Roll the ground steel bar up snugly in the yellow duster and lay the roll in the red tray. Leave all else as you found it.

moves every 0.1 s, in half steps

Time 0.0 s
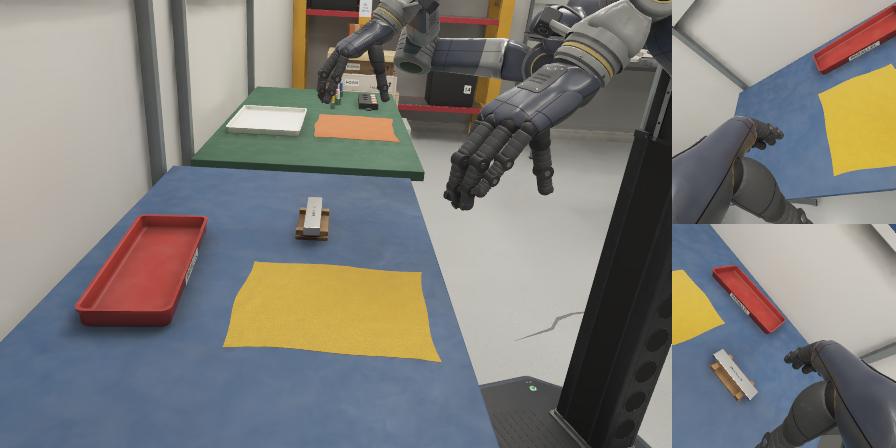C524 R513547499500600500404500471096t515488623i521606624m504606625r487607622l472604602e553533576 L547550385500600499596500529096t515512623i521394624m504394625r487393622l472396602e629546368

R503498501 L503498501
hold
Li501500500r500511501l500502501
Li502500500m501500500r500542494l502524507
Li502500500m502500500r502563467l506554496
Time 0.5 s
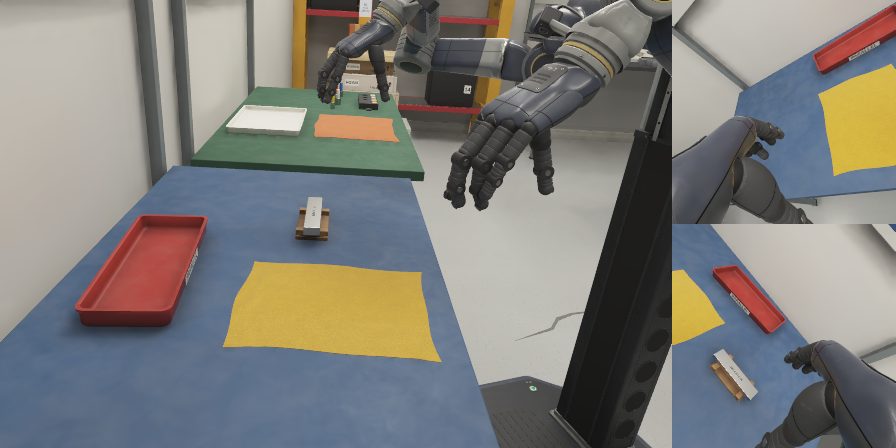C524 R513547499500600500404500471096t515488623i521606624m504606625r487607622l472604602e553532576 L547549385500600499596500529096t515512623i522395624m505394625r487424620l473412608e629546368

Lr503550448l507561468
Ll505538455
Ll501510465
Ll500500486
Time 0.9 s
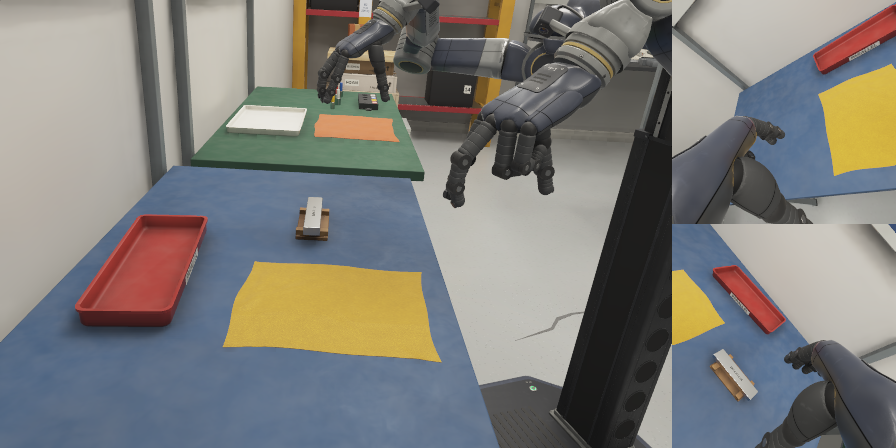C524 R513547499500600500404500471096t515488623i521606624m504606625r487607622l472604602e553532576 L547549385500600499596500529096t515512623i523394624m506394625r490461571l478462564e629546368

Lr500499495l500499494
hold
Ri501500500r500489501l500498501 Lr500500498
Ri502500500m501500500r500458494l502476507 Lr500500499
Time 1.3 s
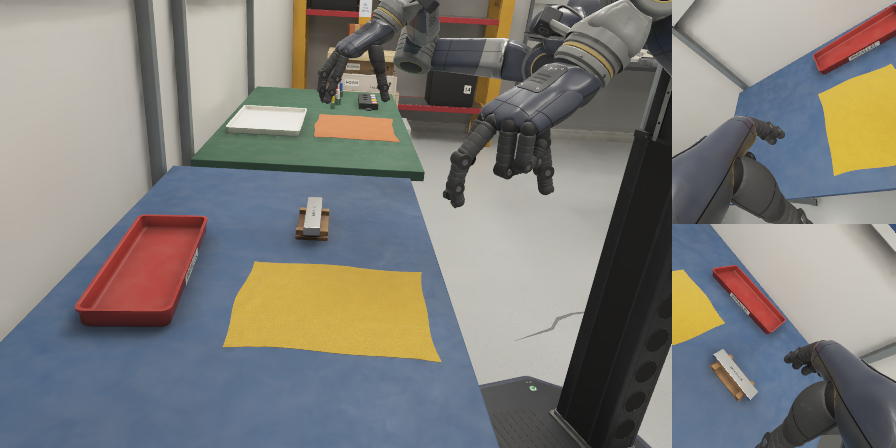C524 R513547499500600500404500471096t515488623i522605624m504606625r487599622l472602603e553532576 L547549385500600499596500529096t515512623i523394624m506394625r490460567l479461560e629546368

Ri502500500m502500500r502437467l506446496
Rm502500500r503450448l507440468
Rl505462455
Rl501489465
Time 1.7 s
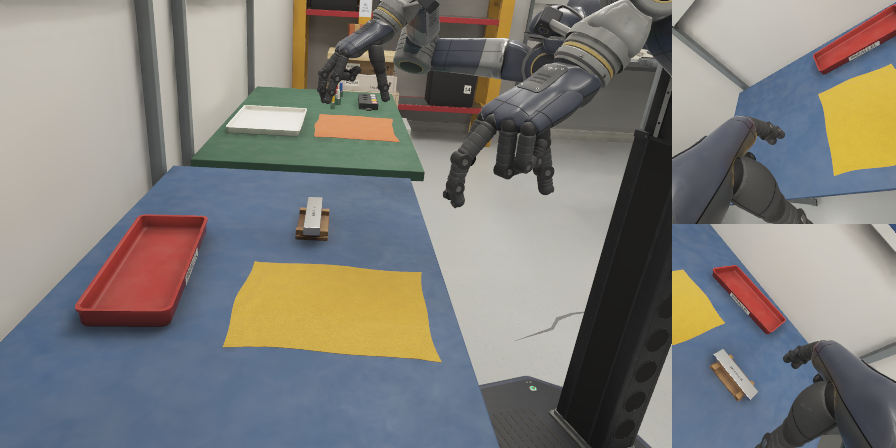C524 R513547499500600500404500471096t515488623i523606624m506606625r490539572l479537570e553532576 L547549385500600499596500529096t515512623i523394624m506394625r490460566l479461560e629546368

Rl500500486
R501500502r500501495l500501494
B501503498
B504510494
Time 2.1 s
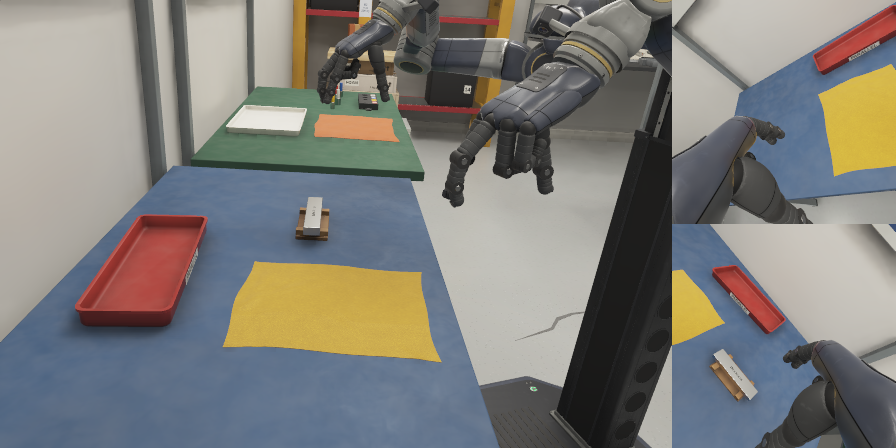C524 R513547500500600500404500471096t515488623i523606624m506606625r490540567l478539560e553533575 L547549385500600499596500529096t515512623i523394624m506394625r490460566l479461560e629546368

B508519489
B512528483
B516537478
B520544473
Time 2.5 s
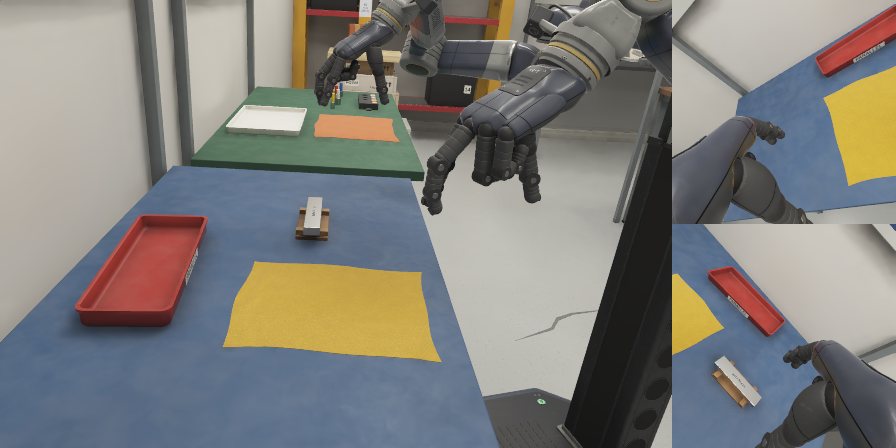C524 R512547493500600500403500477096t515488623i523606624m506606625r490540566l479539560e555533568 L539549377500600499597500523096t515512623i523394624m506394625r490460566l479461560e622546357

B523550469
B525555466
B527559464
B528561463
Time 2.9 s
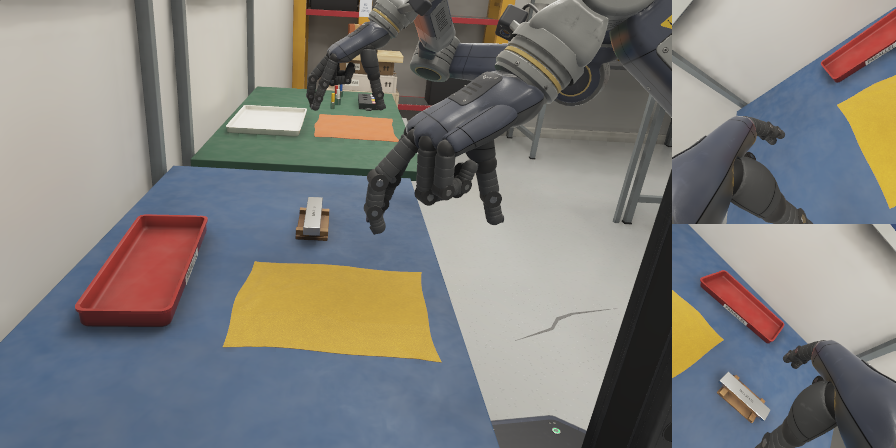C524 R508547481500600500401500487096t515488623i523606624m506606625r490540566l479539560e559533552 L523549363500600499599500513096t515512623i523394624m506394625r490460566l479461560e604546335

L502500499 B528561463
B527559464
B525557465
B524553467
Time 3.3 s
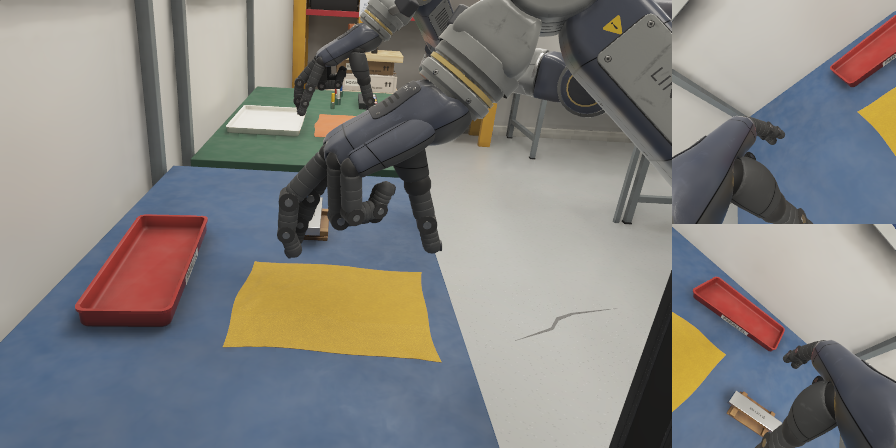C524 R503547468500600500400500498096t515488623i523606624m506606625r490540566l479539560e562533533 L505550349500600499600500502096t515512623i523394624m506394625r490460566l479461560e582546313

B521547471
B518541475
B515534480
B511525485
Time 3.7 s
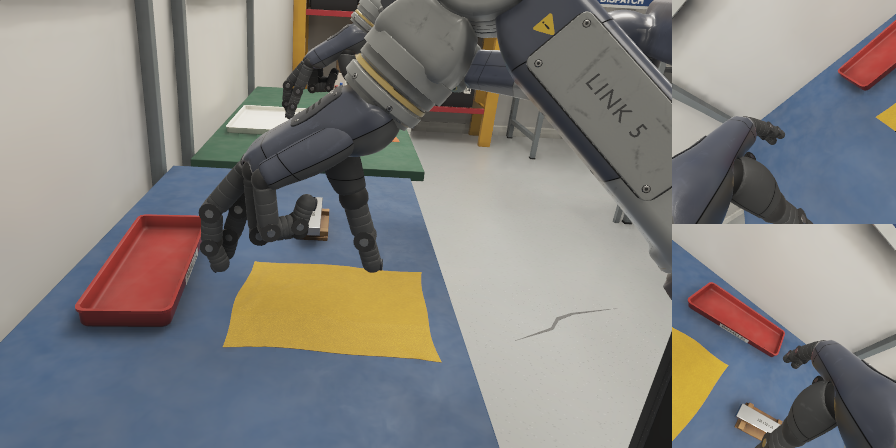C524 R499547461500600500400500505096t515488623i523606624m506606625r490540566l479539560e562533520 L492550342500600500600500495096t515512623i523394624m506394625r490460566l479461560e565546299

B506515491
B502506496
hold
hold
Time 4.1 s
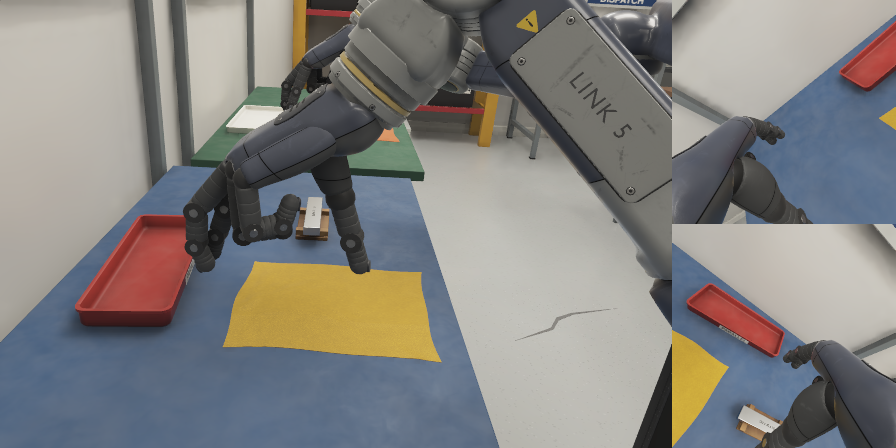C524 R499547460500600500400500506096t515488623i523606624m506606625r490540566l479539560e563533518 L491549342500600499600500493096t515512623i523394624m506394625r490460566l479461560e561546296

hold
hold
R507518514t500504501i500493501m500496500 L514522511500516500500t500496501i501507501m500504500
R515536535t500512501i500485501m500488500 L529544528500532500500t500488501i501515501m500512500
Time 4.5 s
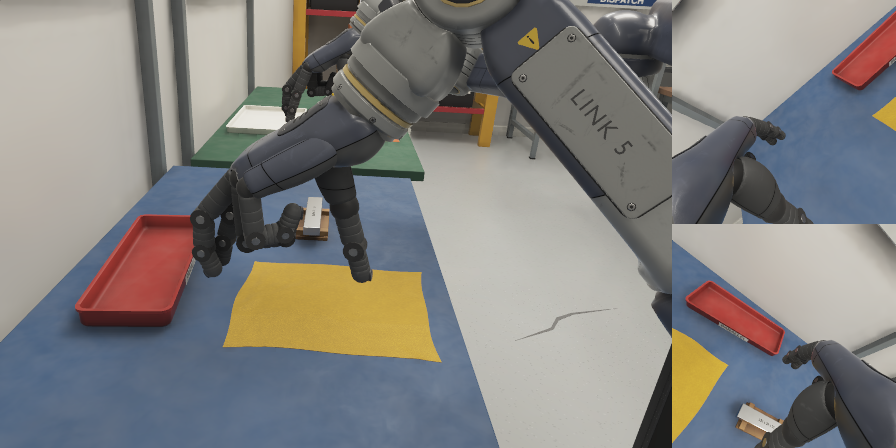C524 R499550462500600500400500506096t515490624i523601625m506604625r490540566l479539560e564534519 L492553343500600499599500485096t515510624i524399625m506396625r490460566l479461560e562547296

R519552553500498500500i500486501m500488500 L542560540500538500500i500514501m500512500
R521560561t500513500i501489500m500488500 L547570546500538500500t500487500i500511500m500512500
R522566563t500512500i501489500m500488500e565554533 L548576548501536502500t500488500i500511500m500512500e536566505
R522566563t500513500i500489500m500488500e569552529 L548578548503536501500t500487500i500511500m500512500e538562506
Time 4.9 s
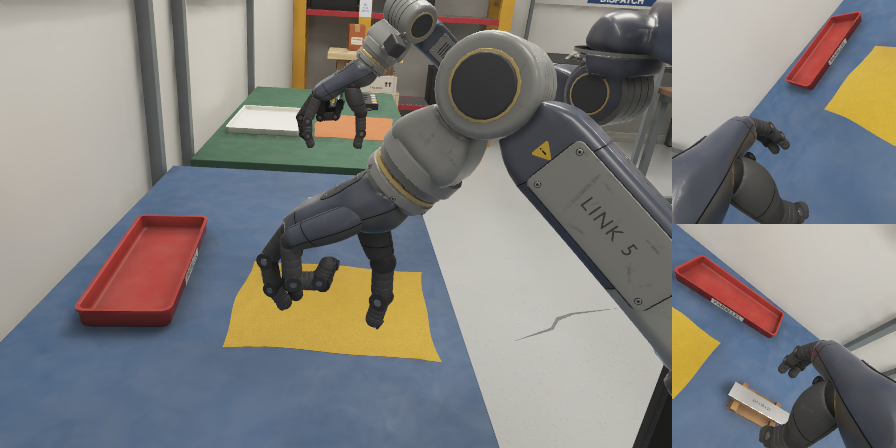C524 R503564475500600500400500505063t515507624i524584626m506587625r490540566l479539560e575545526 L502569353499600499591500458063t515493624i524416626m506413625r490460566l479461560e569561297

R518566560500498500500t500511500i500496500m500488500e566554521 L550578547502538499500t500487500i500511500m500512500
R512570556t500504500i500496500m500495500e562552514 L549578545500538500500t500489500i500505500m500512500
R495572549t500503500m500496500e543550501 L546574544500538500500t500492500i500506500m500505500
R478572537t500502500i500497500e523544493 L543570543502536499500t500498500m500505500
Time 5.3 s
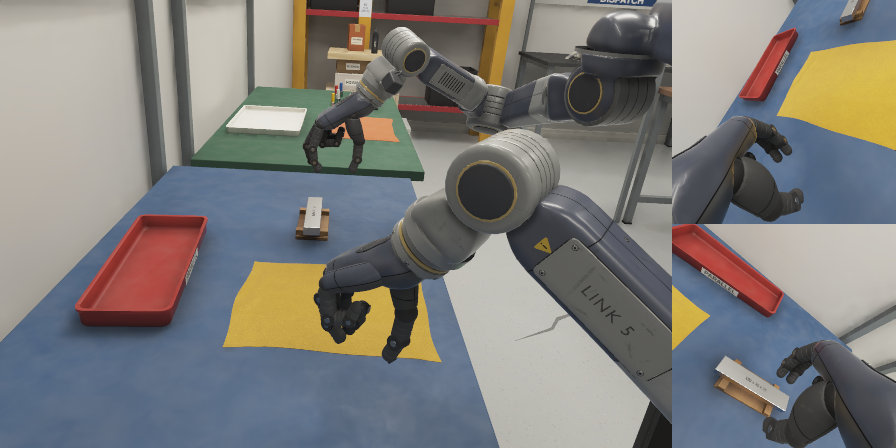C524 R504579487500600500400500504049t515514624i524578626m506578625r490540566l479539560e588557529 L512586363500600500575500434040t515480624i524426626m506425625r490460566l479461560e577574300

R468562520500498500500t501513498i499493499m500493498r500500497l501501498e504532489 L536558534502536499500t500498500
R466546508t500503500i500497500m500498500r500500499l500501500e490520489 L527540523500534500500t500494499i500504499m500505499r500500499l500499499
R479524502t500498500i500501500m500501500r500500501 L514520511500522500500t500498500i500501500m500501500r499500500l500499500
R494506501501500502500l500500501 L506506504
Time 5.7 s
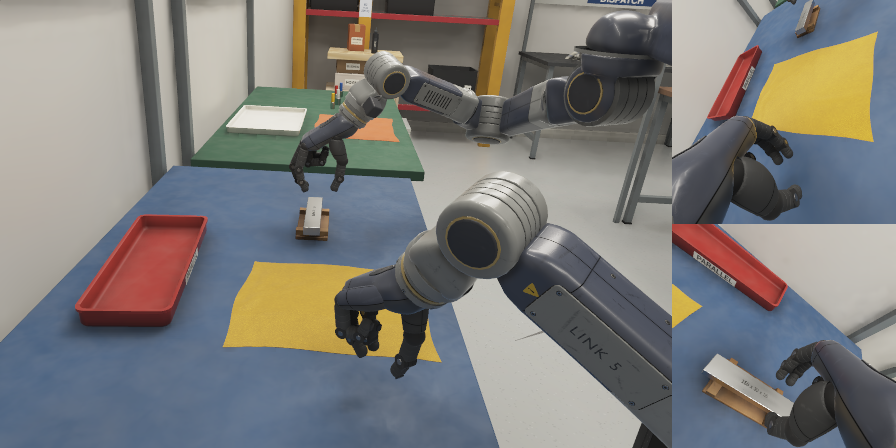C524 R498588489501600500400501503043t515518624i524576625m506576625r490540566l478540560e588562527 L516593367500600500560500420033t515477624i524429625m506429625r490460566l478461559e581580302

R503498501r500500501
hold
Lr501500500l501501500
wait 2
R502496499
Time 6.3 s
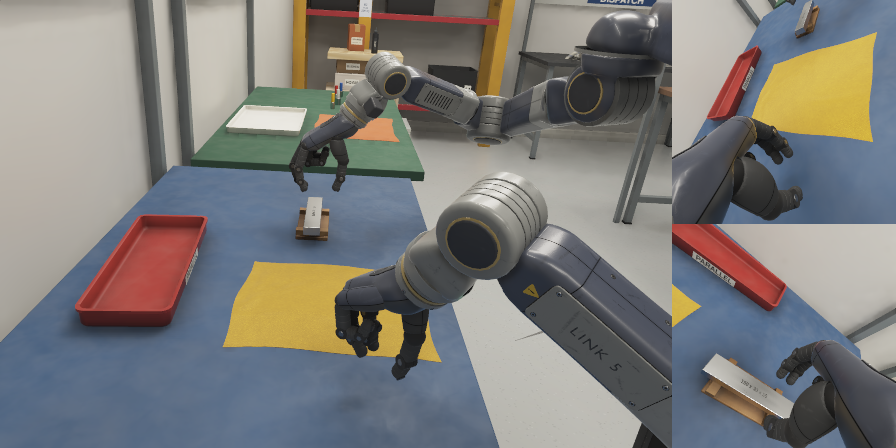C524 R498588489500600500400500503046t515516624i524577625m506577625r490540566l479539560e588562527 L516593367500600500560500420035t515478624i524428626m506428625r490460566l479461560e581580302

hold
hold
hold
R496516487
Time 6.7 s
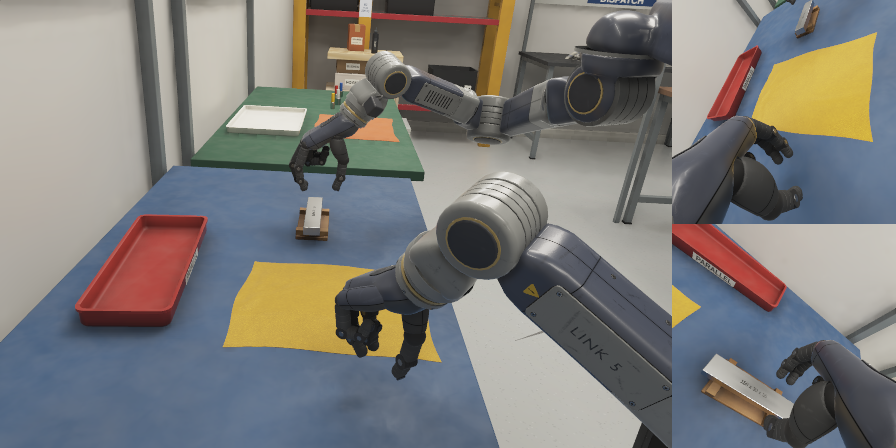C524 R498588489500600500400500503046t515516624i524577625m506577625r490540566l479539560e588562527 L516593367500600500560500420035t515478624i524428626m506428625r490460566l479461560e581580302

R490532474
R489544472
R492548479
R497542490e503516492
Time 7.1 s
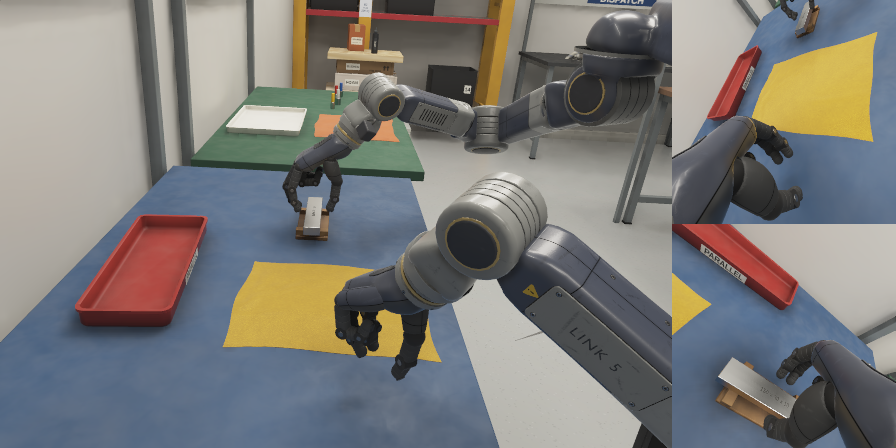C524 R495598484500600500400500503046t515516624i524577625m506577625r490540566l479539560e586566524 L516593367500600500561500420035t515478624i524428626m506428625r490460566l479461560e581580302

R503530496
R503516501
hold
hold
Rt500504500i500496500m500496500
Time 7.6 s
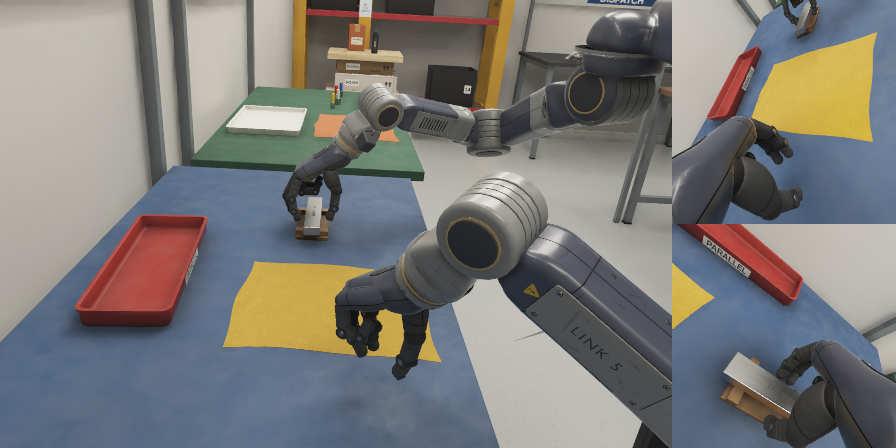C524 R495601484500600500400500503046t515516624i524577625m506577625r490540566l479539560e587568523 L516593367500600500560500420035t515478624i524428626m506428625r490460566l479461560e582580302

Rt500505500i500495500
Rt500505500i500495500m500496500
R502498499t500504500i500495500m500496500
Rt500503500i500495500m500496500
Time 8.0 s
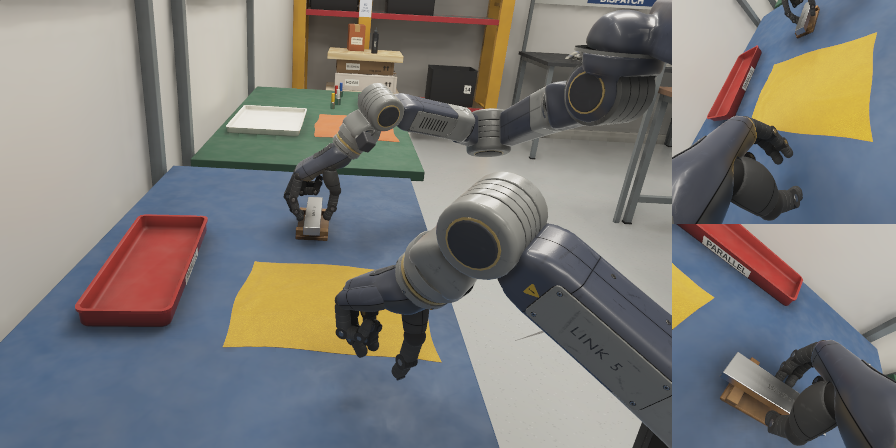C524 R495601484500600500400500503035t515521624i524571625m506572625r490540566l479539560e587568523 L516593367500600500561500420035t515478624i524428626m506428625r490460566l479461560e582580302

Rt500503500i500495500m500496500
Rt500503500i500495500m500496500
Rt500503500i500499500m500496500
Rt499500500m500496500
Rt500504499i500496499m500499499
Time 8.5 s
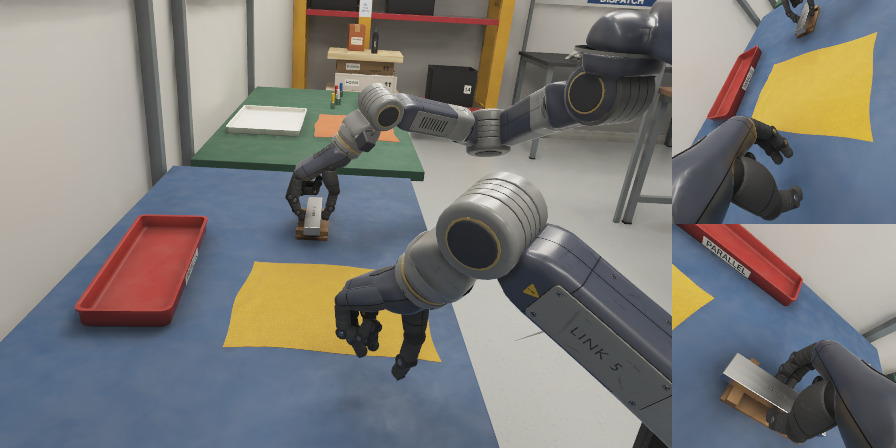C524 R495601484500600500400500503028t515524624i524567626m506567625r490540566l479539560e587568523 L516593367500600500561500420035t515478624i524428626m506428625r490460566l479461560e582580302

Rt501514497i499490498m500495498r500500497l500500498
Rt502523493i498486496m500490496
R504496498t502524493i498486496m500489496r500500497l501500497
R504482498t502524492i498485495m500488495r500500497
R502464499m499488496r500500497l501501498
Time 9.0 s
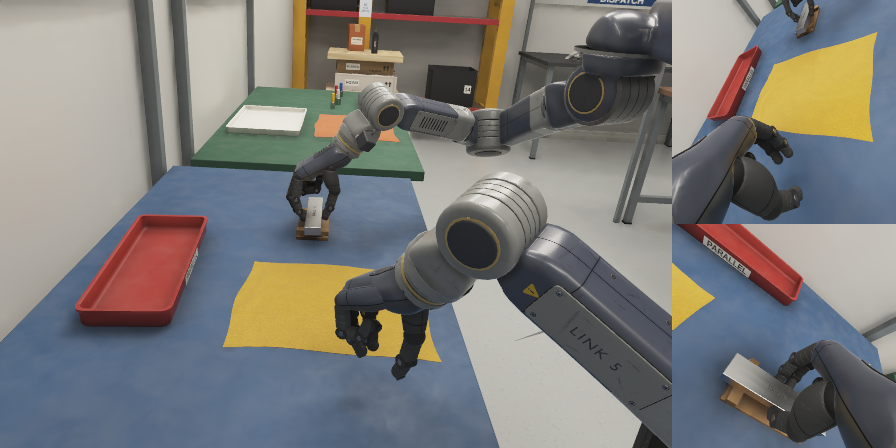C524 R495600484500600500400500503025t515526624i524566626m507566625r490540563l479539557e587568523 L516593367500600500561500420035t515478624i524428626m506428625r490460566l479461560e582580302

R500444500m499489496r500500497l500500498
R502434499r500500497l500500498
R504454498
R504480498t503525492r500501497l500501498
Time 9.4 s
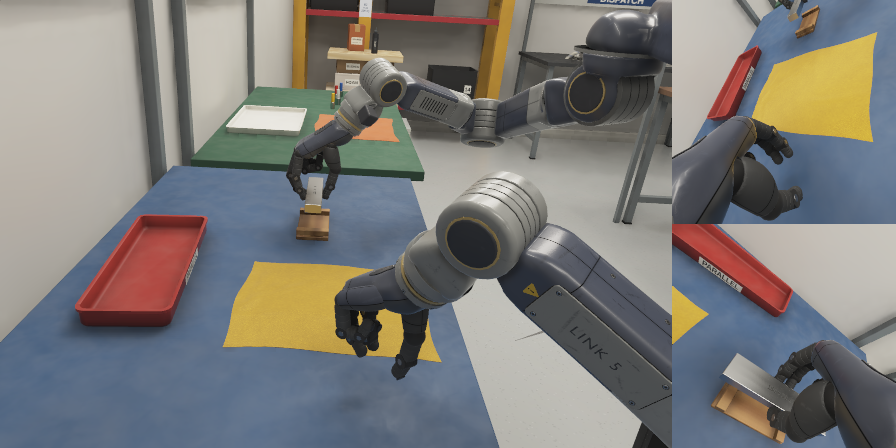C524 R495590484500600500400500503025t515526624i524566625m506566625r490540559l479540554e584563525 L516593367500600500560500420035t515478624i524428626m506428625r490460566l479461560e582580302

R502494499
hold
R502496495r499501499l500501498
R502496468e482496495
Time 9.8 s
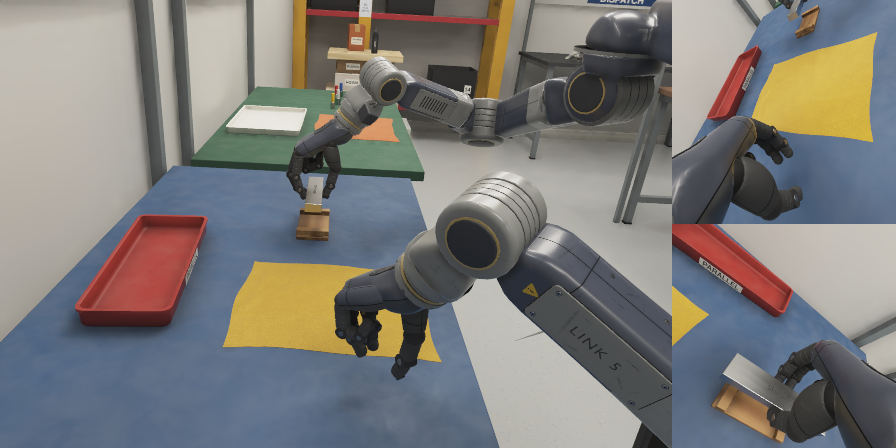C524 R495590483500600500400500503025t515526624i524566626m506566625r490541557l478541552e584563524 L516593367500600500560500420035t515478624i524428626m506428625r490460566l479461560e582580302

R505498437e467496487
R505500415r500501499e454496478
R507500403e445498469
R507500399e439498461
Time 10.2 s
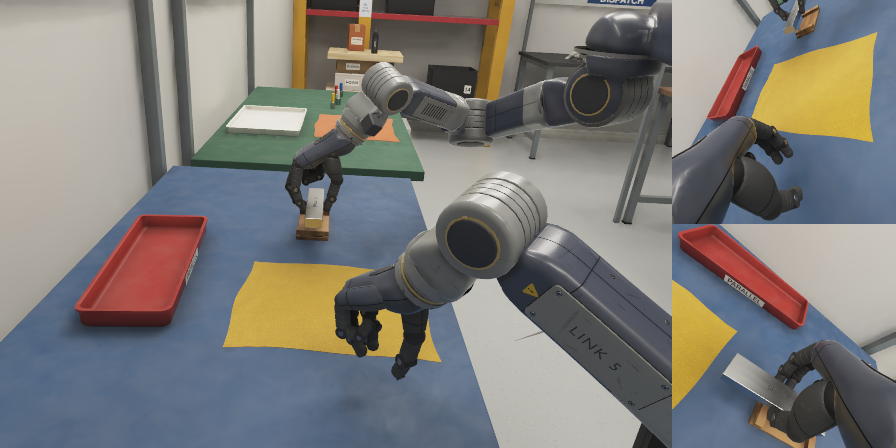C524 R496590467500600500400500503025t515526624i524566626m506566625r490542556l478542551e575562520 L516593367500600500561500420035t515478624i524428626m506428625r490460566l479461560e581580302

R507500399e436494455
R507500399500502500500e435494449
R507500399e436496442
R507500399e439494438
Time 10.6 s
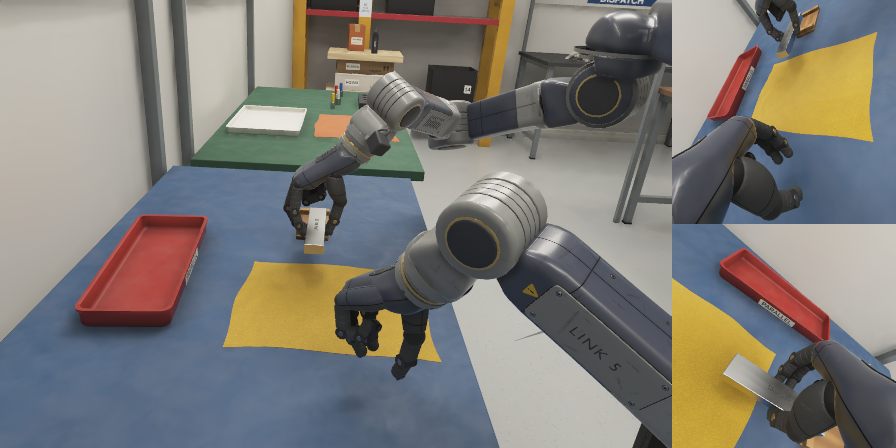C524 R497592444500600500400500504025t515526624i524566625m506566625r490542556l478542551e561562509 L516593367500600500560500420035t515478624i524428626m506428625r490460566l479461560e581580302

R507500401e443494432
R506506402e448496430
R506514406e456500428
R506532421e472510438
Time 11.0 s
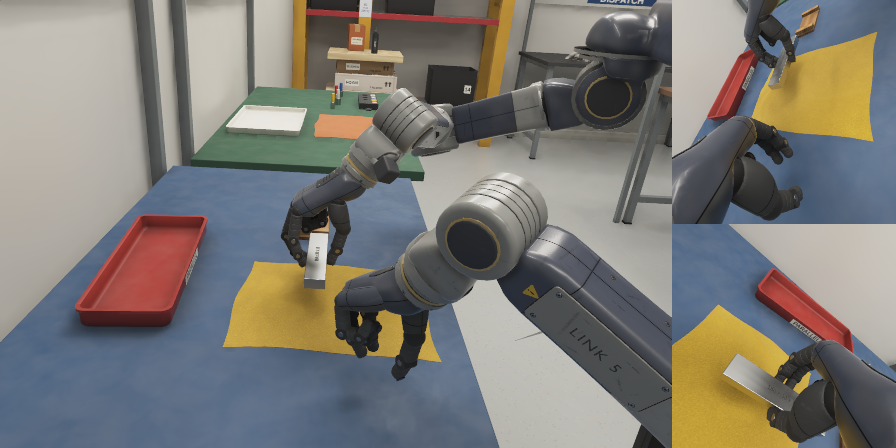C524 R497594423500600500400500504025t515526624i524566625m506566625r490542556l478542551e550561494 L516593367500600500561500420035t515478624i524428626m506428625r490460566l479461560e581580302

R507548441e486518453
R504548467e498520472
R503540488t502519495i498489497m500491497r500501500e503516488
R502520499t501507499i499496499m500497499
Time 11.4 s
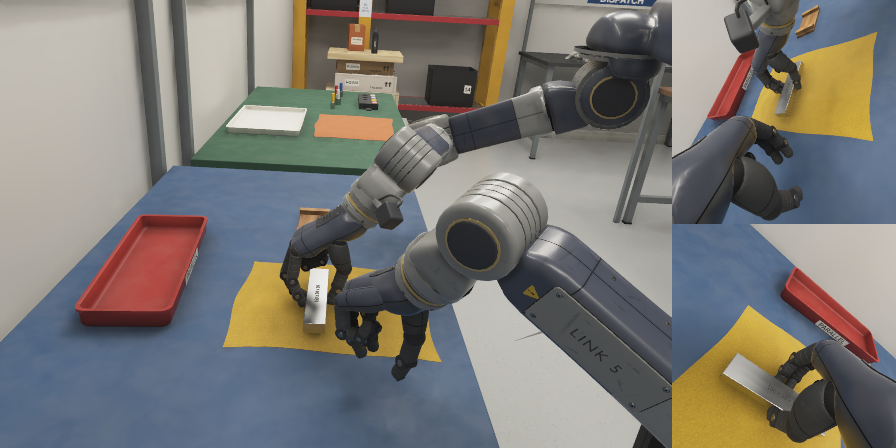C524 R498605414500600500400500504025t516526624i524566626m506566625r490542556l478542551e549565487 L516593367500600500560500420035t515478624i524428626m506428625r490460566l479461560e582580302

Rt500499500i500501500m500501500r500499500
Rt500498500i500503500m500503500r500499500
Rt500497500i500504500m500503500
Rt500496500i500505500m500504500
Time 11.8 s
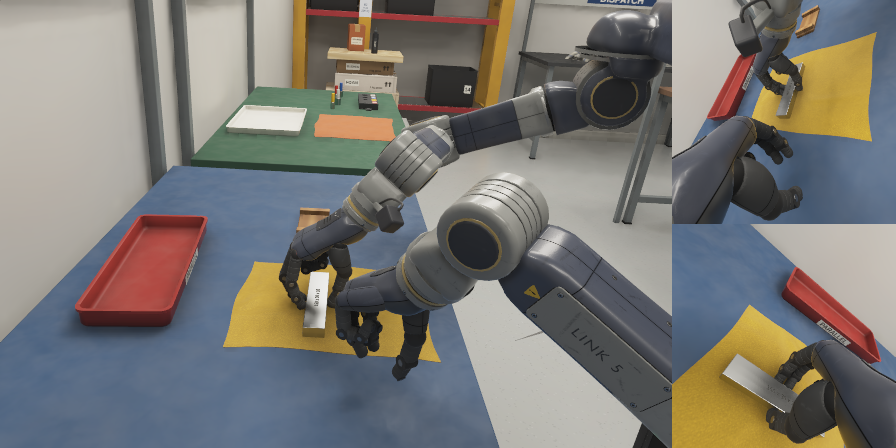C524 R498605414500600500400500504029t515524624i524567625m506568625r490542556l478542551e549565487 L516593367500600500561500420035t515478624i524428626m506428625r490460566l479461560e582580302

Rt500490500i500512500m500509500r500500503l500500503
Rt500489500i500513500m500510500r500499504l500499503
Rt500490500i500512500m500509500r500499507l501498506
Rt500493500m500506500l500499503
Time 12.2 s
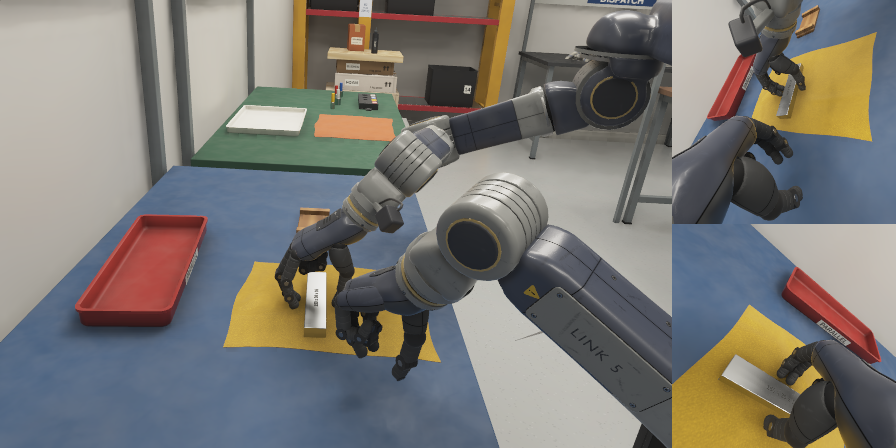C524 R497605414500600500400500504046t515516624i524578625m506577625r490541560l478541554e549565487 L516593367500600500560500420035t515478624i524428626m506428625r490460566l479461560e581580302

R503500501r500499504l500500503
R503482501t500501500r500500503l500499503
R503464505500496500500t500512499i500495500m500496500r500500501l501499502 L497498504500502500500
R498458519500470500500t501522497i499489499m500490498r500501498l501500499 L479500512500510500500
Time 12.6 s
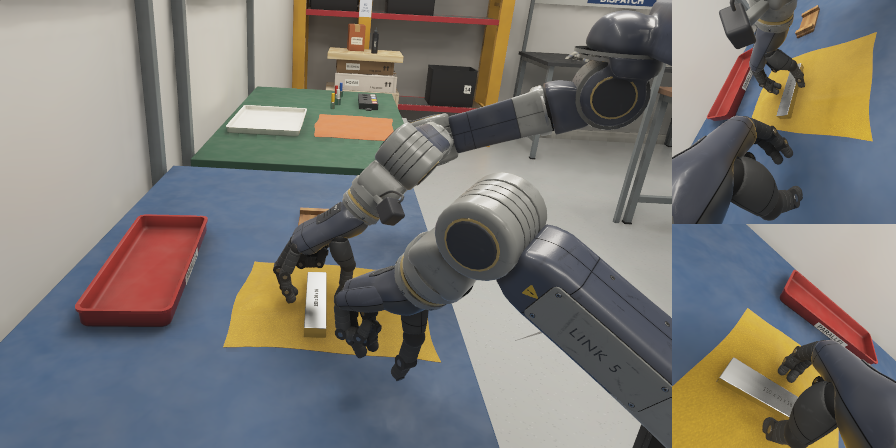C524 R498601414500600500400500503050t515516624i524581625m506580625r490540565l478539559e548564487 L516593367500600500560500420035t515478624i524428626m506428625r490460566l479461560e581580302

R490462534500444500500t502527494i499486498m500487497r500500497 L457502525500520500500
R476476552499432498500t500498501i500496500m500497501r500500502l500500501e532480576 L436504538500524500500
R465490561499430498500t499495502i501500501m500500502r500500502 L423504544500524500500
R459496567500430500500t498486503m500503502 L418504546501524502500
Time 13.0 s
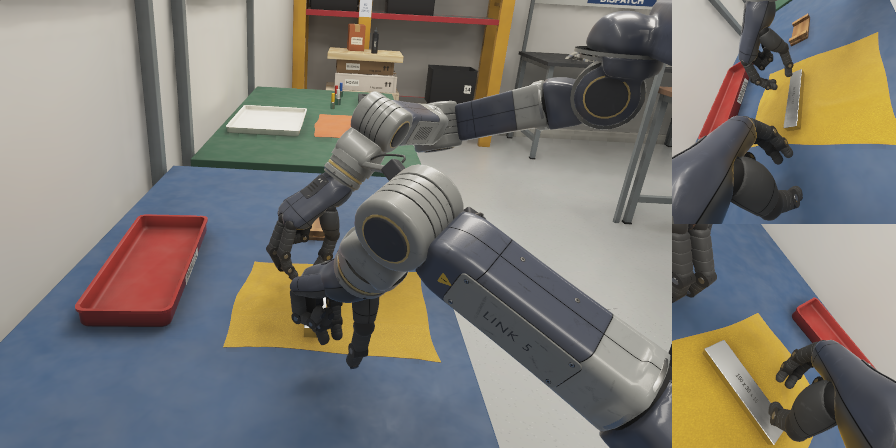C524 R493596423501600501410501457029t516528623i523572625m506572625r490540565l479539559e554560502 L503594374501600500546500411035t515478624i524428626m506428625r490460566l479461560e567575306

R459496567498430501500r500500501 L418504546501524502500
R460496564498430501500t500495501 L419504544499524503500e422460551
R462498559498428501500 L423504542499524503500e427456555
R468498549498428501500 L433504537501524502500
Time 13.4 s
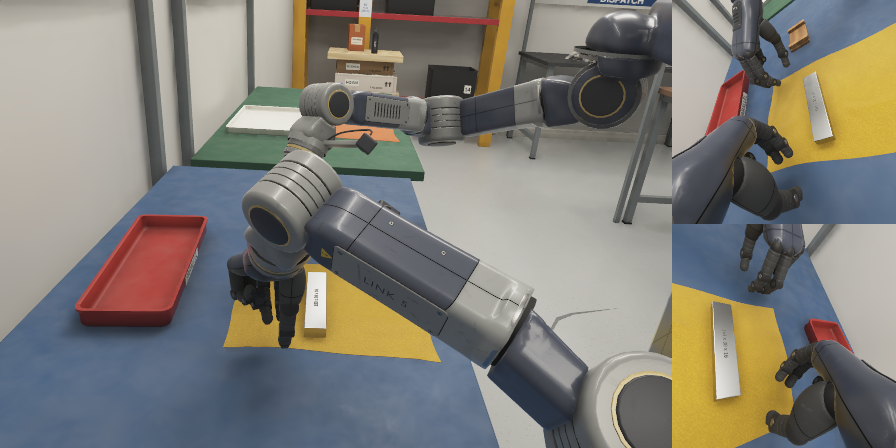C524 R483596437501600501444501417036t515521624i524572625m506573625r490540566l479539559e557558506 L485595384501600500528499404035t515478624i524428626m506428625r490460566l479461560e550566317

R476498538498434501500 L447502528501524502500
R489498519501458502500 L472500516501514502500
R500498504501484502500 L494500505501504502500
hold
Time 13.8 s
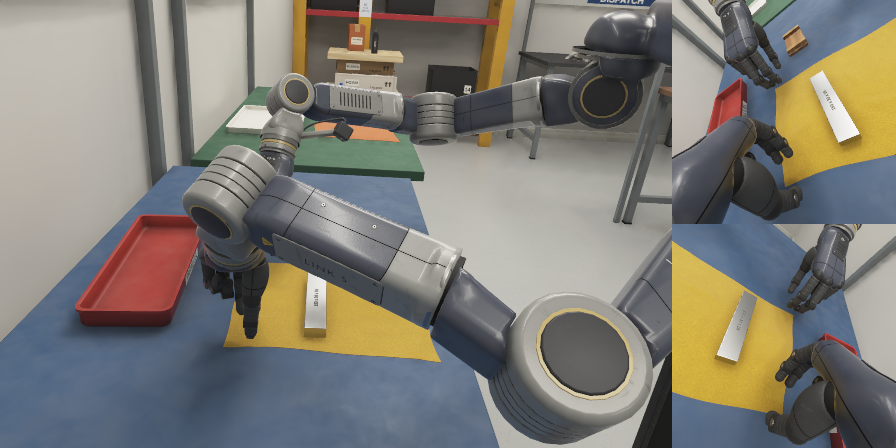C524 R480596442500600500473500404036t515521624i524572625m506573625r490540566l479539559e552557501 L477596389500600500517500401035t515478624i524428626m506428625r490460566l479461560e543562325

hold
L502498499
hold
hold
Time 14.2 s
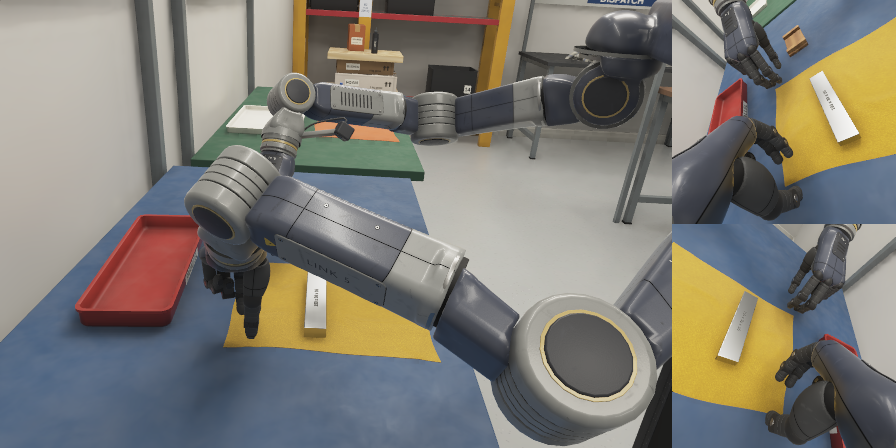C524 R480596442500600500473500404036t515521624i524572625m506573625r490540566l479539559e553557501 L477596389500600500517500402035t515478624i524428626m506428625r490460566l479461560e543562325

R503500501
hold
hold
hold
R494512487498498501500 L495512513503502501500
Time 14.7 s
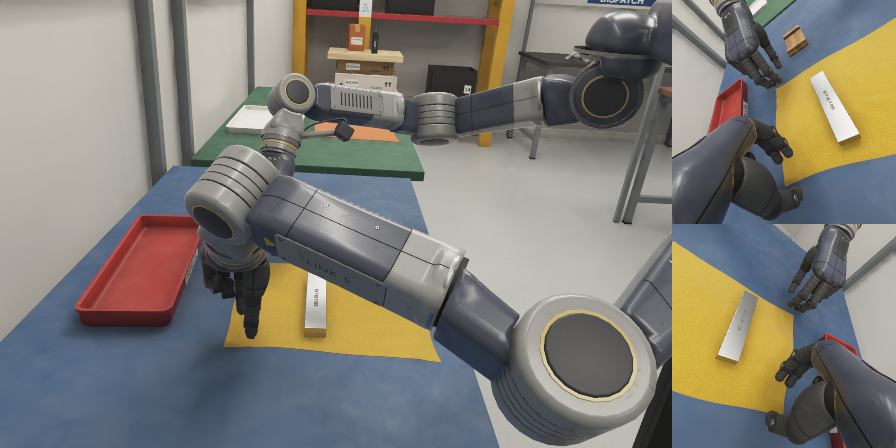C524 R480596442500600500473500404036t515521624i524572625m506573625r490540566l479539559e553557501 L477596389500600501517501402035t515478624i524428626m506428625r490460566l479461560e543562325

R489526477496494502500 L489526528504506500500
R487534473494492501500 L485534534504508500500
R486536476494494501500 L487536533505506502500
R492534484 L493534523
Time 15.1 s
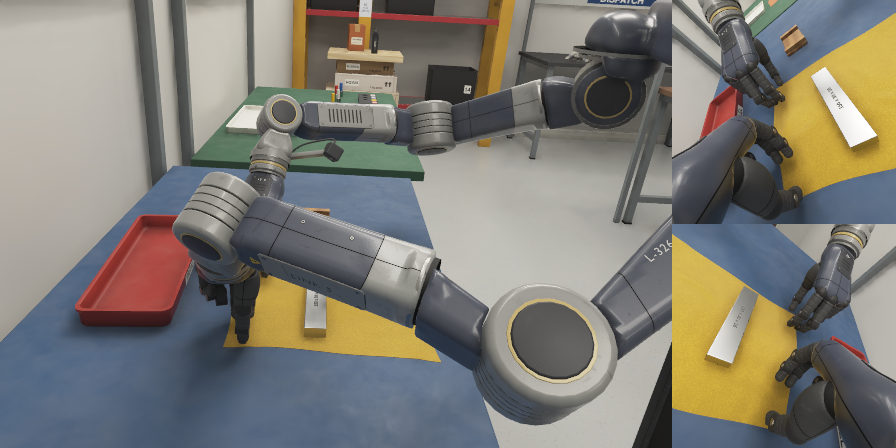C524 R476604437500600496477496403036t515521624i524572625m506573625r490540566l479539559e550560495 L474604396500600504513504401035t515478624i524428626m506428625r490460566l479461560e541564331

R498524492 L500526509
R504516498 L503516501
R502516499500498500500t500504500i500497500m500497500 Lt500497500i500503500m500503500
R499516498t501505500i500499500m500498500 L499516503t501496499i500503499m500502499r500500499
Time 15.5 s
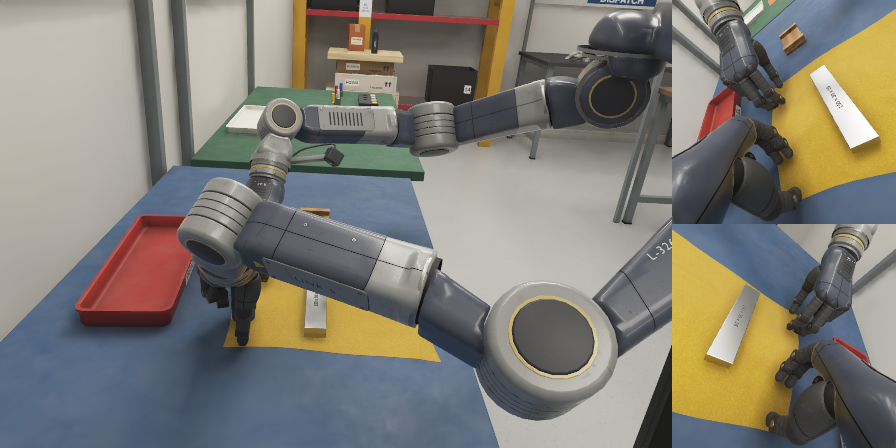C524 R476605436499600497478497403036t514520624i524571625m506571625r490540566l479539559e550560493 L474605397499600504513504401034t514479624i524430626m506429625r490460566l479461560e541565333

R498516496t502511499i499497500m500496499r500500497l500500498 L498516505t502490499i499505499m500504499r500500497l500500498
R499516494t502517497i499494499m500494498l501500497 Lt502484497i499507498m500506498l501500497
R499516494t501514497r500500497 L499514507t501486498i499505499m500504499r500500497
R500514496t501513497i500493499m500494499r500500497l501501497 L502514508t501487497i500505499m500505499r500500497l501499497
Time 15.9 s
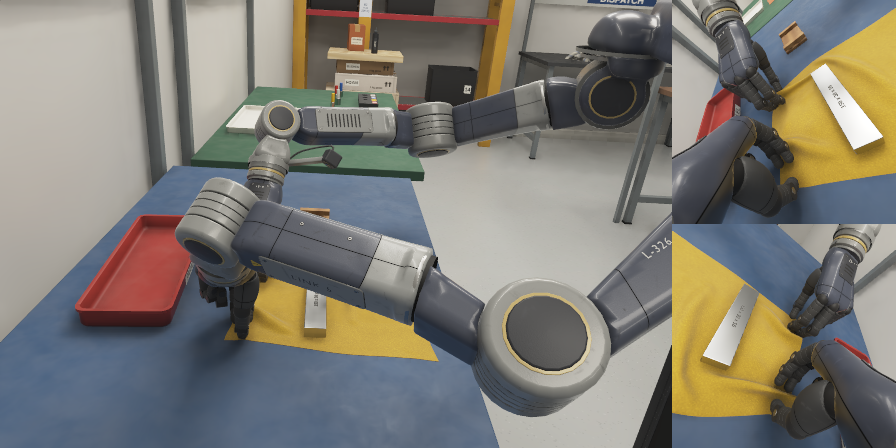C524 R476605435499600496478496403014t516536621i523564624m506565623r490540563l479539556e549560492 L473605398499600504513504401016t516467622i523437624m506435624r491460563l480461557e540564334

R501510497t501508498i500495499m500495499 L502510508t500495500i500502500m500502500
R501510497i500496499m500496499r500500497l500500498e501496502 Lt501493498i500504499m500504499r500500497l500500498
R502508499t500504499i500496499m500496499r500500497l500500498e500498500 L503508505t500494499i500504500m500504499r499500497l500500498
R502508499t500503500i500497500l500500498e498500496 L502508508t500494499i500504500m500504499l500500498
